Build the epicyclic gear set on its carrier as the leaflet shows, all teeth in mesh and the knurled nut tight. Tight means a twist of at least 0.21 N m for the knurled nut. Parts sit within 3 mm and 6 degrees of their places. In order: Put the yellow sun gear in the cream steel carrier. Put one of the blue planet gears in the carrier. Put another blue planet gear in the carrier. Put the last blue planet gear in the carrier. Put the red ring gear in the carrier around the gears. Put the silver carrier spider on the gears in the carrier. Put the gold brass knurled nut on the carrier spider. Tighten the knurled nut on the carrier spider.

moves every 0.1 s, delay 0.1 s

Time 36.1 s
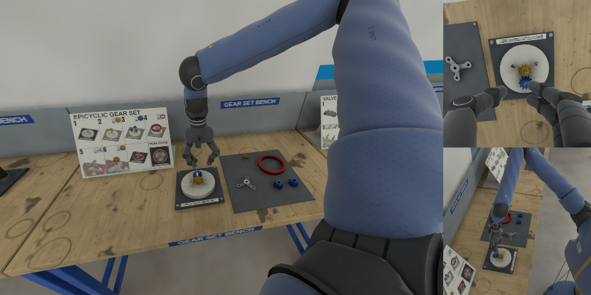C538 R480620381500600500400500496041t500468676i515531678m485531678e581489379 E467537

R553501494500485499500e554517487
R553501493500484499500e555519484
R553501492500484499500e556523482
R553501493500485499500e556528480
R553501494500485499500e557533477
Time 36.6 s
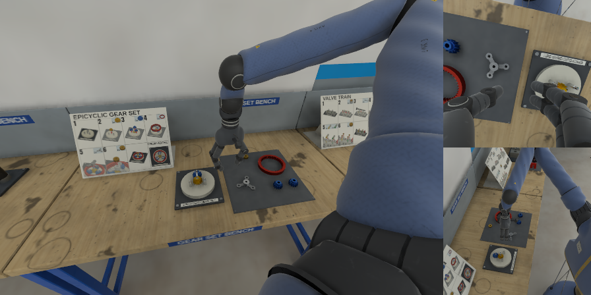C538 R509620378499600500406499467053t500461676i515537678m485537678e612498369 E467537

R552502494500485498500e555539477
R550502494500486498500
R545502494500487498500
R533503495500490498500e531533483
R521505497501493498500e517516488
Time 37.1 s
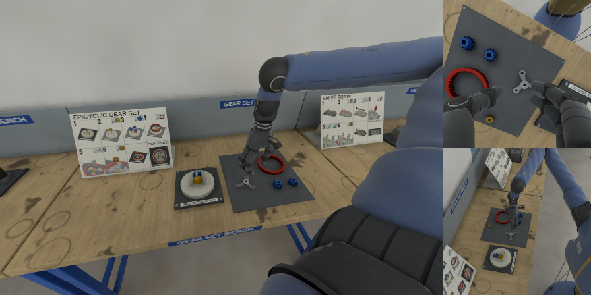C538 R536621376499600500418499443053t500461676i515537678m485537678e642521356 E467537

R516505498501495498500e513505488
R516504497500495498500e514505487
R517504497500495499500e515507485
R517505497500495499500e514508486
R516506497500495499500e514509487
